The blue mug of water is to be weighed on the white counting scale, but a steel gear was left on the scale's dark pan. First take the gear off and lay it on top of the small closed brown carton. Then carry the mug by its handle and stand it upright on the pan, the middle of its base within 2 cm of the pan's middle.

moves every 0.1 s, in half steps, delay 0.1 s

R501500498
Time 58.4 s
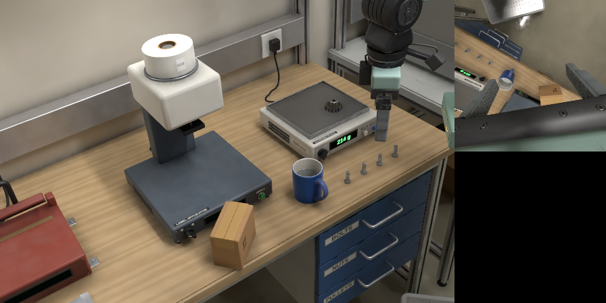C536 R560645461500600500478500402110e629552497

R501502508
R501508526500500500497
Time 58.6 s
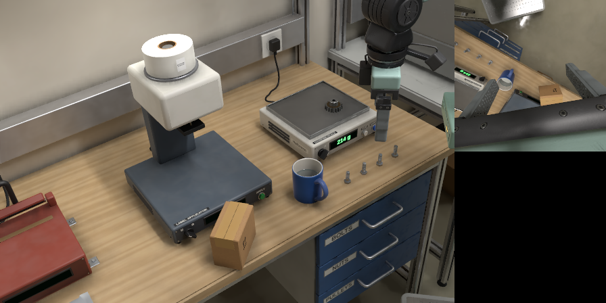C536 R560645461500600500478500402110e629552497

R501518553
R502528578500502500488
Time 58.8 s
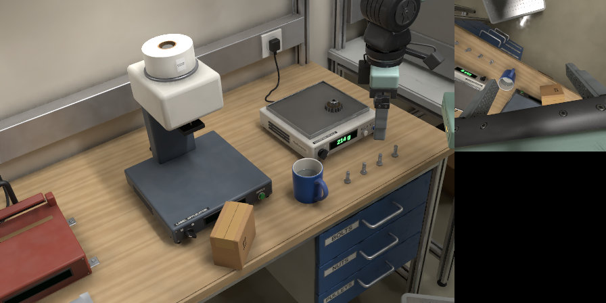C536 R560646465500600500478500402110e629552498

R501536596500506500500
R501542606500508500478
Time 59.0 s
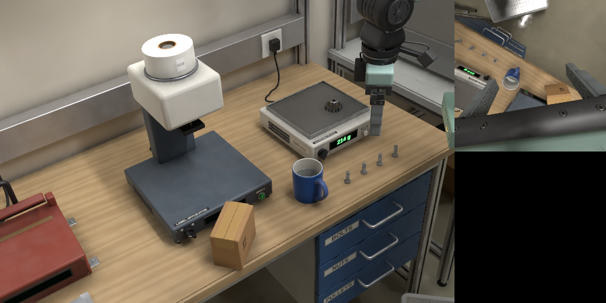C536 R560650473500600500477500403110e631552499

R501544610502510501500
R501546613502512501468
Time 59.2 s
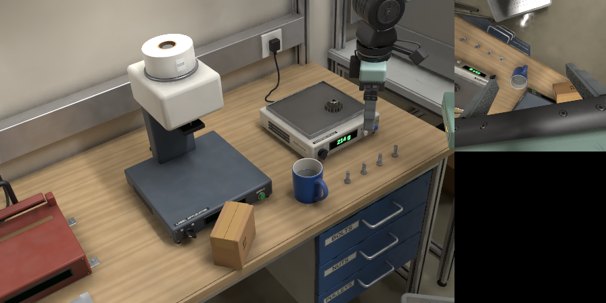C536 R560654484500600499474499403110e631551500

R503544614502512501500
R503542614501514498473
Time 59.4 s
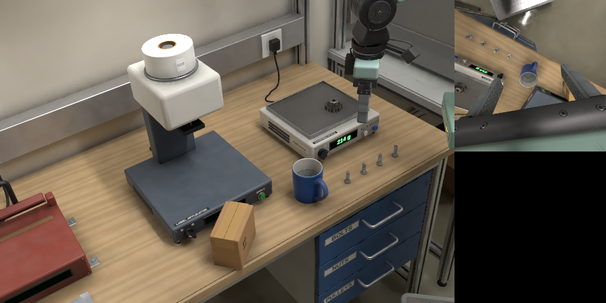C536 R560659495500600499470499405080e631551501

R502540611501514498500
R499542612500514500490
